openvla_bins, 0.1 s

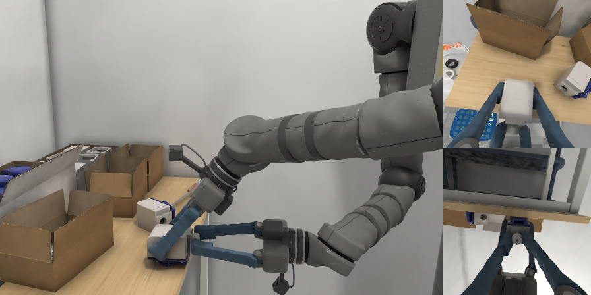R -41 173 749, -99 -4 9, -10 48 -87, 22. L -108 178 756, -63 74 24, 10 -22 97, 54. Camera 389, 2 -97 -23

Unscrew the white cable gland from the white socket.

128 128 128 128 128 128 66 128 128 128 128 128 128 90
